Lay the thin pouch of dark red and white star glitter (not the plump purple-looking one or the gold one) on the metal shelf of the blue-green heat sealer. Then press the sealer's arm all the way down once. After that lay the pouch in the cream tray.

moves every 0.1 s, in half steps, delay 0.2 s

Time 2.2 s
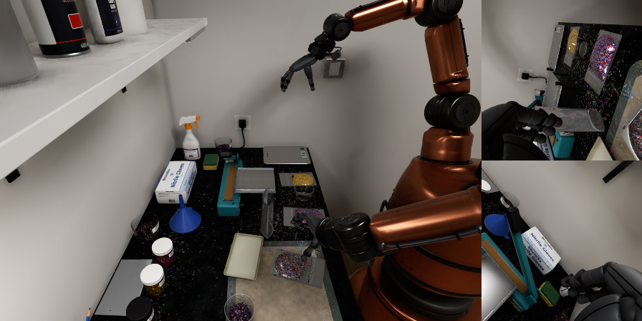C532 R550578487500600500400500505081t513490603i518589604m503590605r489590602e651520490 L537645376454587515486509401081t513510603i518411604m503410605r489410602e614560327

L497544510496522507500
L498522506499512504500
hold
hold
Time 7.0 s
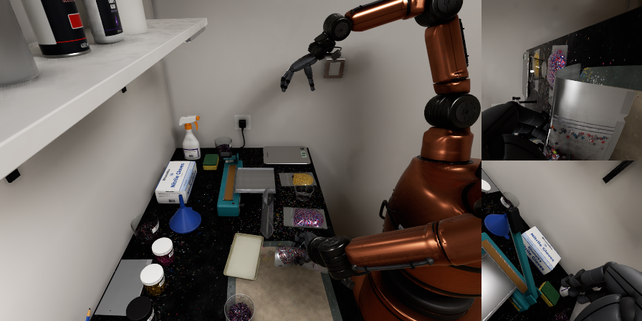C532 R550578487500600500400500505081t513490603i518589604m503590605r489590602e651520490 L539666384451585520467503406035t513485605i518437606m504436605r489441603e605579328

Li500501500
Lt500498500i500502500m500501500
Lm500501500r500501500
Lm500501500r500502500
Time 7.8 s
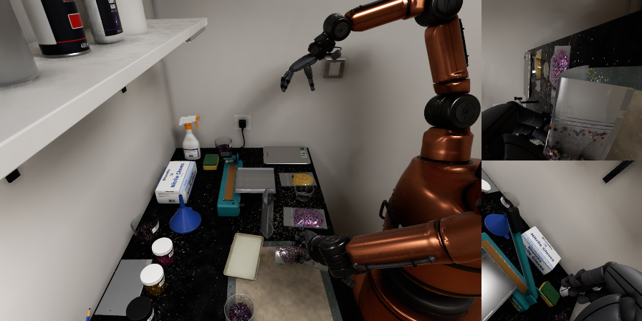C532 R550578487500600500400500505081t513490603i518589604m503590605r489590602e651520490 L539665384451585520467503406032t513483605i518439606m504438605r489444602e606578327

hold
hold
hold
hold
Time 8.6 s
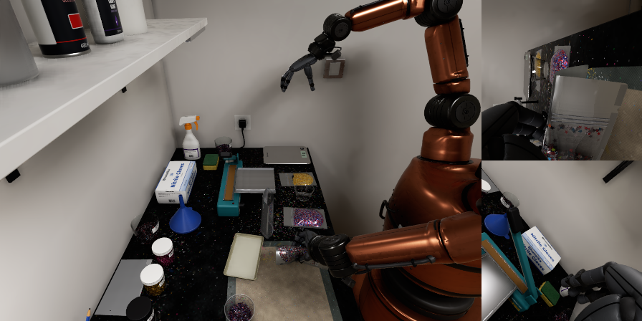C532 R550578487500600500400500505081t513490603i518589604m503590605r489590602e651520490 L539665384451585520467503406028t513481604i518441605m504440605r489445602e606578327

hold
hold
hold
hold
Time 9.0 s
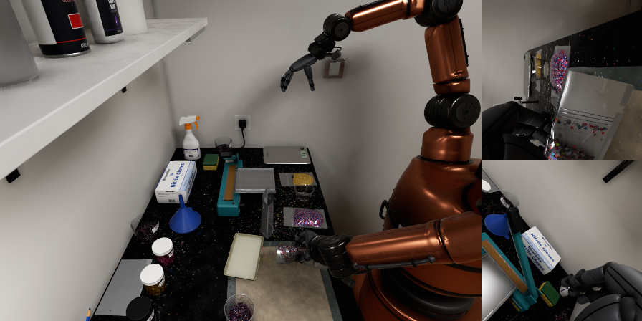C532 R550578487500600500400500505081t513490603i518589604m503590605r489590602e651520490 L539665384451585520467503406028t513481604i518441605m504440605r489445602e606578327

hold
hold
hold
hold
hold
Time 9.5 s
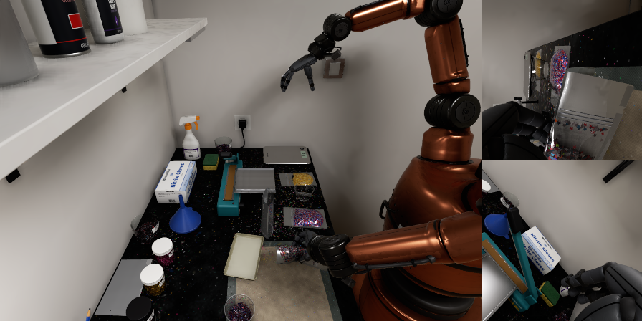C532 R550578487500600500400500505081t513490603i518589604m503590605r489590602e651520490 L539665384451585520467503406028t513481604i518441605m504440605r489445602e606578327

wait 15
L507490506
L513480514500498500500
R502498501 L520464526499496502500e509458504
L527450538499496502500
L537436549501496502500
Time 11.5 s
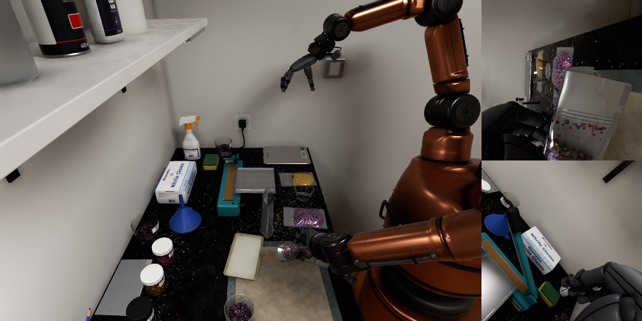C532 R550578487500600500400500505081t513490603i518589604m503590605r489590602e651520490 L541663385451585520467503405028t513481604i518441605m504440605r489445602e606576327

L543426557501494502500
L546422560501494502500
L545424564499494502500
L540434568500494500500
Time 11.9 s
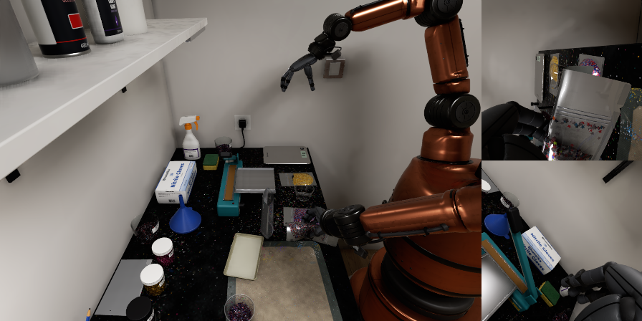C532 R550578487500600500400500505081t513490603i518589604m503590605r489590602e651520491 L548650395448584518471503404028t513481604i518441605m504440605r489445602e610564328

L534446575502494501500
L525464587501494502500
L515480595501494502500
L501492598501494502500
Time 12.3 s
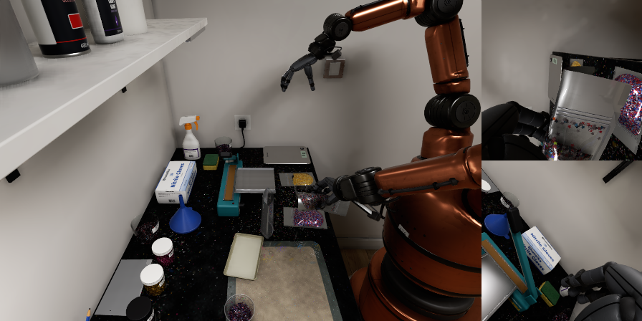C532 R550578487500600500400500505081t513490603i518589604m503590605r489590602e651520491 L556636410447583516476503403028t513481604i518441605m504440605r489445602e614551334

L487502596501494502500
L470510591501492502500
L453516585499492502500
L438518579499494502500
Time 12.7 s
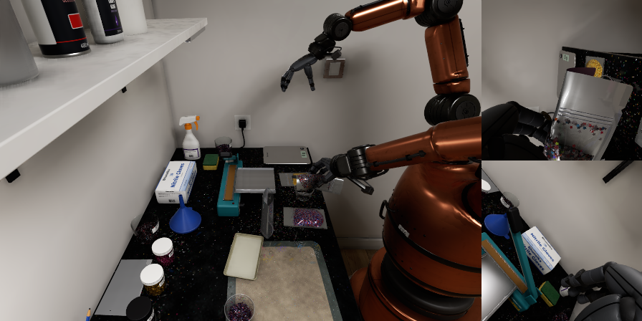C532 R550578487500600500400500505081t513490603i518589604m503590605r489590602e651520491 L556634430444582514480503402028t513481604i518441605m504440605r489445602e606550346

L429520574501494502500
L424522571501494502500
L424522571501494504500
L425522573501492504500
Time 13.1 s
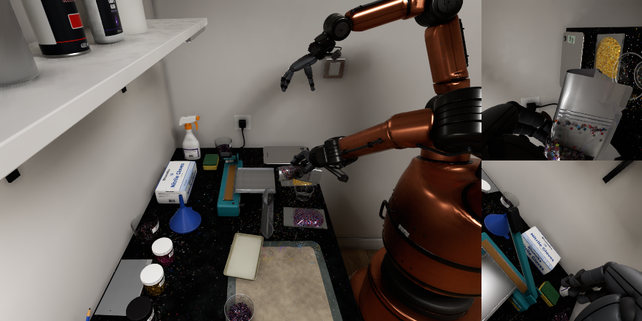C532 R550578487500600500400500505081t513490603i518589604m503590605r489590602e651520490 L544638447443581511485503401028t513481604i518441605m504440605r489445602e597555364

L426522572501492502500
L427526566501494502500
L429530558501494502500e495562600
L439538544e501566583
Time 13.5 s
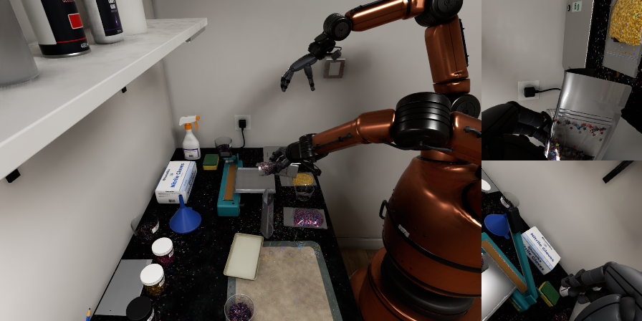C532 R550578487500600500400500505081t513490603i518589604m503590605r489590602e651520490 L527643463440580509490504401028t513481604i518441605m504440605r489445602e592564385

L448542534501498502500e499578566
L459548516499498502500e498580539
L470548505e500572523
L482540499e500556515
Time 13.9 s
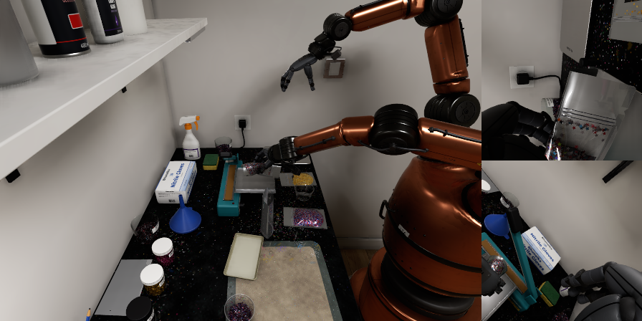C532 R550578487500600500400500505081t513490603i518589604m503590605r489590602e651519490 L514651473440579508493504400028t513481604i518441605m504440605r489445602e592579403

L492530500
L496518499
L499510498m500499500
Lt499506502i500494502m500494501r500493501
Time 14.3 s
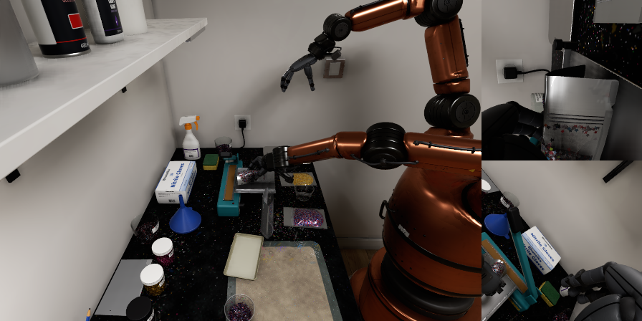C532 R550578487500600500400500505081t513490603i518589604m503590605r489590602e651520491 L510660474439579507493504400028t513481604i518441605m504440605r489445602e592591407

L500500500t499517502i500483502m500483501r500484502
Lt500524500i500479500m500479500r500472500
Lt500520499i500482499m500482499
Lr500486498
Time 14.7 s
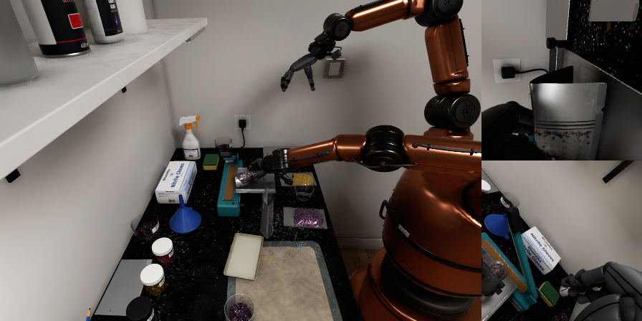C532 R550578487500600500400500505081t513490603i518589604m503590605r489590602e651520490 L509661474439579507493504400041t512487606i518434607m504433606r489438603e592593407

Lt500504499i500496499
L500498500
hold
hold
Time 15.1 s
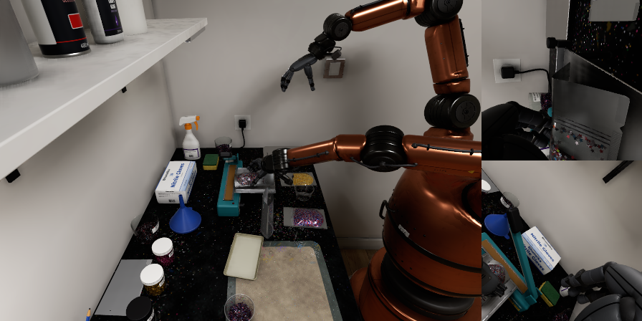C532 R550578487500600500400500505081t513490603i518589604m503590605r489590602e651520491 L509661474439579507493504400077t512506605i518416606m504416605r489416602e592593407

hold
hold
L500490500
L500480500500498500500t500505499i500495499m500495500r500494500
L501468498502494499500
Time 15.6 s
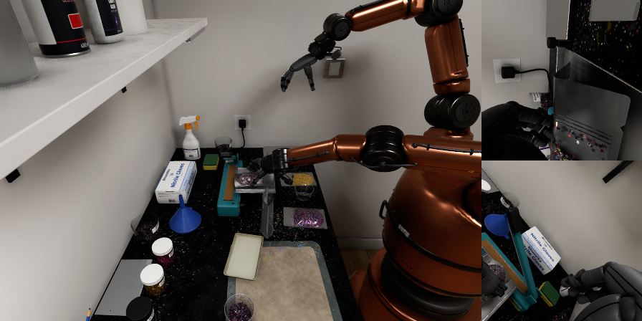C532 R550578487500600500400500505081t513490603i518589604m503590605r489590602e651520491 L509661474439579507493504400077t513506604i518416605m504416605r489415602e592593407

L499456496506488493500
L498448493511478488500
L497448489517470484500m500499500
L495448486522462481500
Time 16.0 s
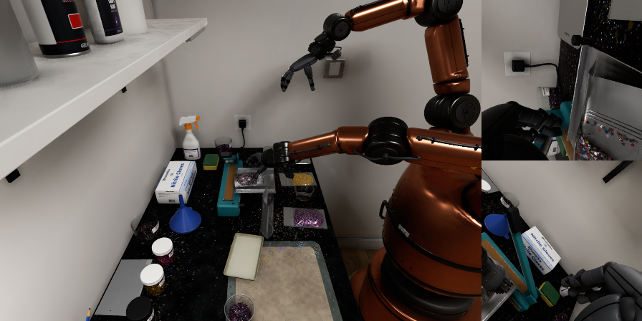C532 R550578487500600500400500505081t513490603i518589604m503590605r489590602e651520491 L509653473441581505500507400081t512510603i518411604m503411605r489410602e592587406

L493450486522458479500
L493450486523456477500
L493450486523456477500
L494450484523456477500
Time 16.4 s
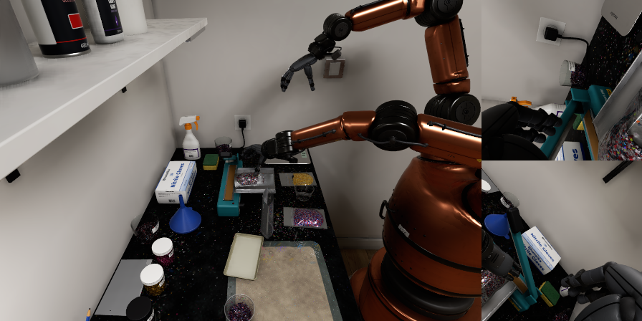C532 R550578487500600500400500505081t513490603i518589604m503590605r489590602e651520491 L508643470452588503530520407081t512511603i518411604m503410605r489409602e593576405

L494450482523454477500
L494452484523456477500
L494452484523456477500
L492450483523456477500
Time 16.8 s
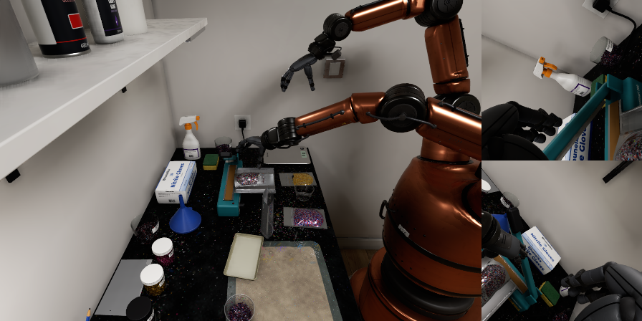C532 R550578487500600500400500505081t513490603i518589604m503590605r489590602e651520491 L507632467466594505562527426081t512511603i518411604m503410605r489409602e598566410

L490450481522456479500
L483454479522458481500
L474462475519464482500
L468478471512476487500
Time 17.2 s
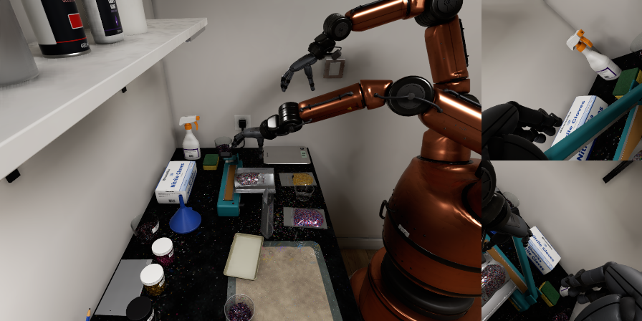C532 R550578487500600500400500505081t513490603i518589604m503590605r489590602e651520491 L505621463478597513586525455081t512511603i518411604m503410605r489409602e604562419

L467498467506486493500
L476524465
L487544462502498501500
L496560460e489506487
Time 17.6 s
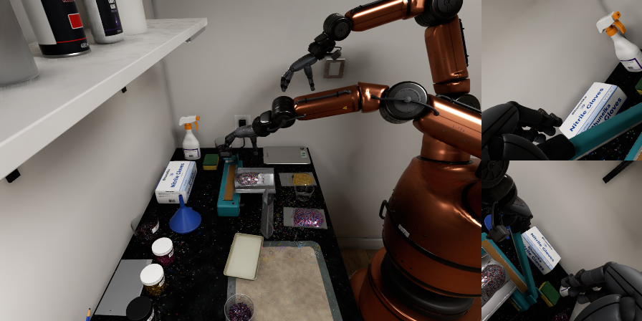C532 R550578487500600500400500505081t513490603i518589604m503590605r489590602e651520490 L499618457484597518593521471081t512511603i518411604m503410605r489409602e602567419

L496580451r498504501e484514483
L496590453r497505502e478520474
L495594457r497506502
L497594462m498502500r497506502
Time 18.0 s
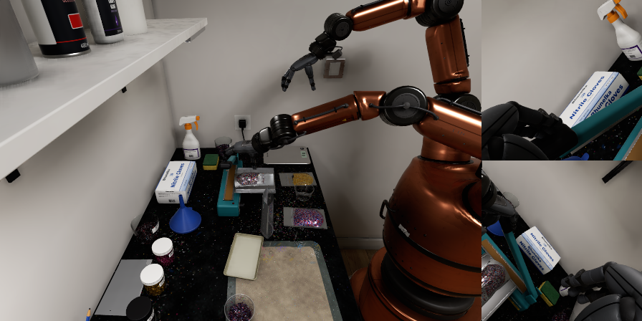C532 R551578487500600500400500505081t513490603i518589604m503590605r489590602e651520491 L498629450482597519593523471081t512511603i518411604m505409605r493407601e600568415

L500592467m497503501r496506502
L501586471m497504501
L502580476m496505502r496506503
L503572482m496506502r495507503
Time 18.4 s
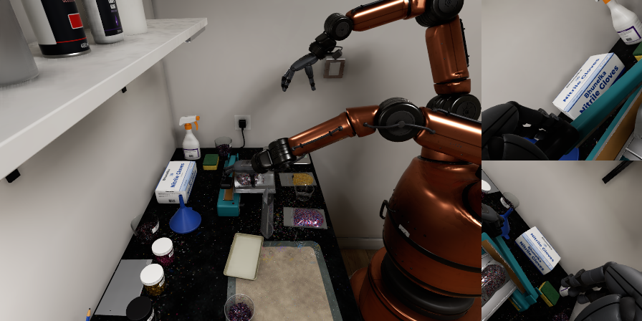C532 R551578487500600500400500505081t513490603i518589604m503590605r489590602e651520491 L497644445481596519592524470081t512511603i518411604m506407604r492408601e595573408

L504568485
L506564485m495507502r495507502
L505558487m495508503r495507502
L507550487m495509503
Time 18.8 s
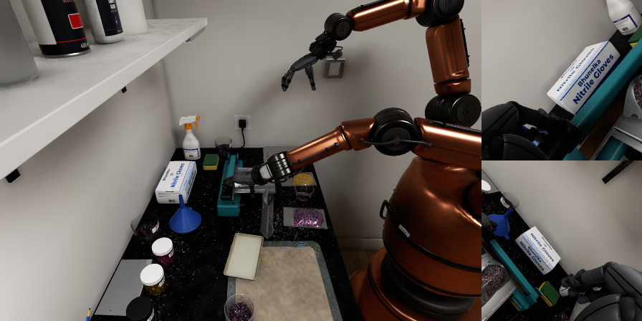C532 R551578487500600500400500505081t513490603i518589604m503590605r489590602e651520490 L497653443480596519592525471081t512510603i518411604m505407604r490409602e592579404

L509544488m495509503
Lm496510503
Lm496511503r499505501
hold
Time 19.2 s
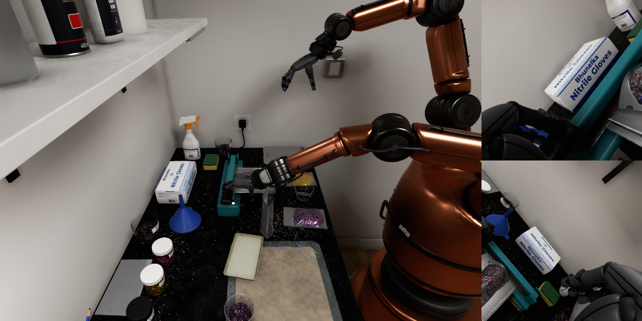C532 R551578487500600500400500505081t513490603i518589604m503590605r489590602e651520490 L496656443479596519592526470081t512510603i518411604m504407604r487411603e591582402

Lm496512503r500505501
L511538488r500504501
L511546488499498487500m496513503r500504501
L511552490r500503501
L513554491m496514503
Lm497515503
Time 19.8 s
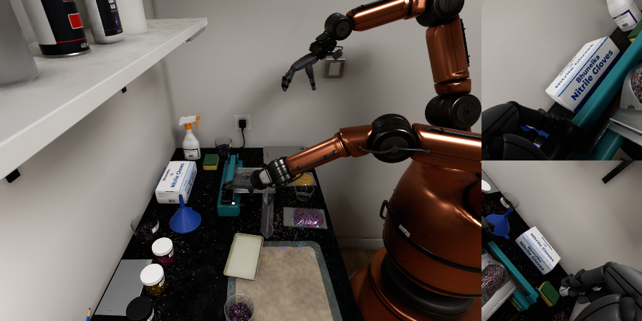C532 R551577487500600500400500505081t513490603i518589604m503590605r489590602e651520490 L496656442478596519592527471081t512510603i518411604m503407604r489411602e591583402

Lm498516503r500502501
Lm499518503
L519546492m500518503
L518536494m500519503
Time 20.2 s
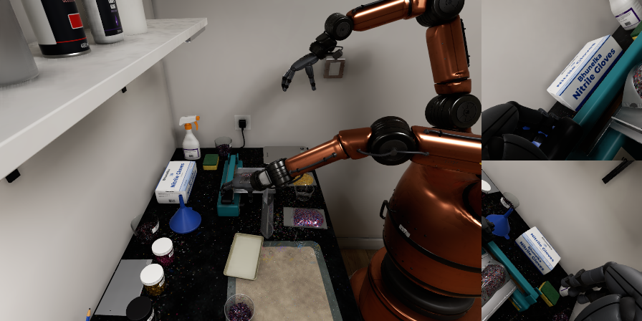C532 R551578487500600500400500505081t513490603i518589604m503590605r489590602e651520490 L495657442477596519592527472081t512511603i518410604m501406604r490410602e590584401

L519520497
L518490501i499501501m501521503
L519460505r499505501
L519442513m502522502
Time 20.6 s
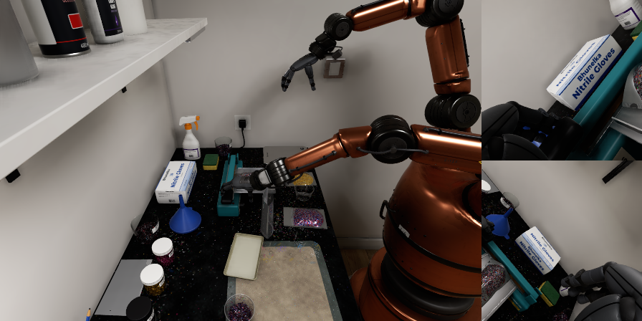C532 R551578487500600500400500505081t513490603i518589604m503590605r489590602e651520490 L495656442479596519592526472081t512511603i518410604m501406604r490409602e591583402

L518434519m502524502
L516432527m502526502r498508503
L516432533m502527502
L516432541m502528501r498509503
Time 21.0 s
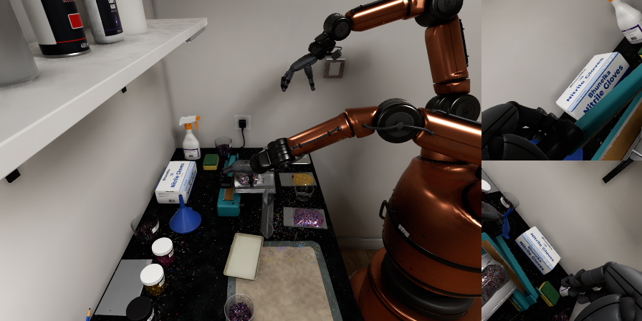C532 R550578487500600500400500505081t513490603i518589604m503590605r489590602e651520491 L496639445480596519593525472081t512511603i517411604m501405605r490407601e595572409

L517432546r499510503
L521448545497502495500m499513499e523492537
L526468542494508498500m499506500
L533490533488518505500m499495500r500503501
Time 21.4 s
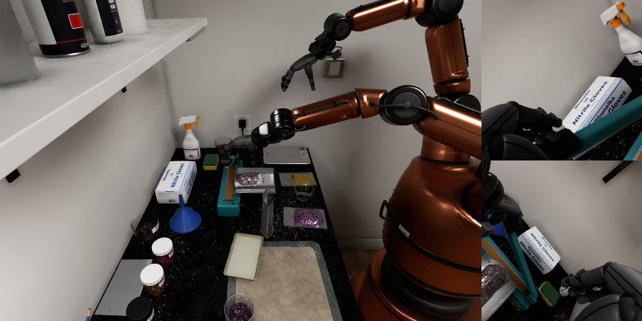C532 R551578487500600500400500505081t513490603i518589604m503590605r489590602e651520491 L498622454481596519593524471081t512511603i517411604m505423606r489411602e601568416

L534502528484528512500m500484500r501496499
L530518520481536518500m500483499r501494498
L521528514478542521500m500488499
L516532510477544523500
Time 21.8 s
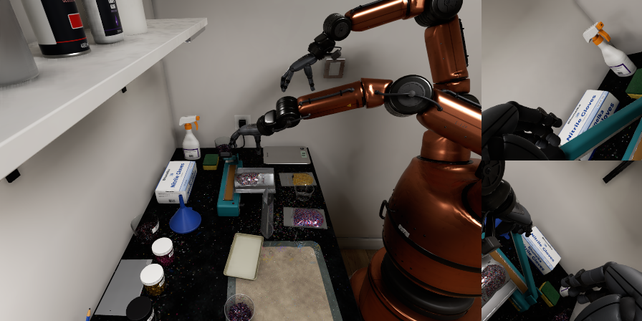C532 R550578487500600500400500505081t513490603i518589604m503590605r489590602e651520490 L504618462479597514587525458081t513510603i517411604m503423606r489415604e605563420

L514532510477546523500
L514530510477546523500m500499500
L512532509476544523500
L512534509476544523500
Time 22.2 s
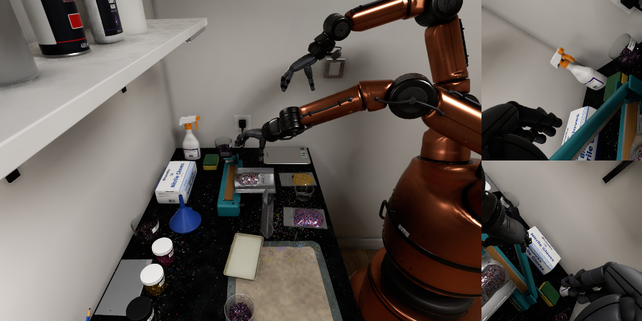C532 R550578487500600500400500505081t513490603i518589604m503590605r489590602e651520491 L508625464467594506565527429081t513510603i517411604m503411605r489410602e602560411

L512534509477546523500
L513534507477546523500
L513534505477544523500
L513534507478542521500
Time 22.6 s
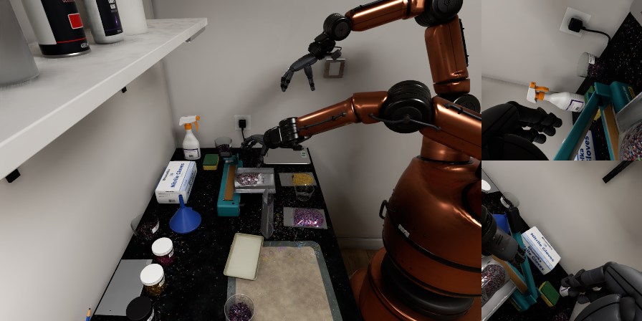C532 R550578487500600500400500505081t513490603i518589604m503590605r489590602e651520491 L510632466453588503534521408081t513511603i517411604m503411605r489410602e596564403

L509528506481536518500
L507522504486526513500
L506512502492516508500
L504506501495508503500
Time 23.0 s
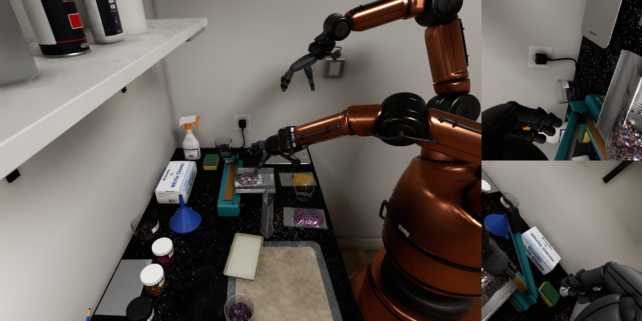C532 R550578487500600500400500505081t513490603i518589604m503590605r489590602e651520490 L512639468441581505502508400081t513511603i517411604m503411605r489410602e593570400

hold
hold
hold
hold
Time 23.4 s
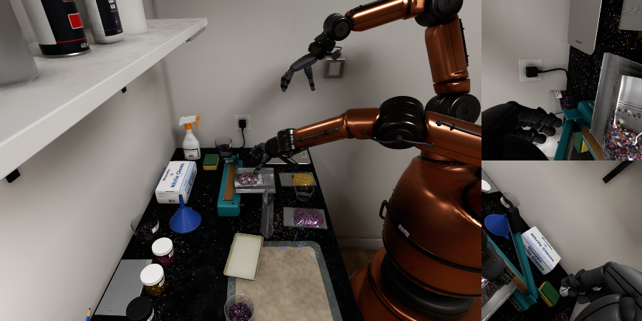C532 R550578487500600500400500505081t513490603i518589604m503590605r489590602e651520491 L512641468439579506494503400081t513511603i517411604m503411605r489410602e592571400

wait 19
L500502500
L499510504e499508510
L496524509e500522516
L491544520
L489562526
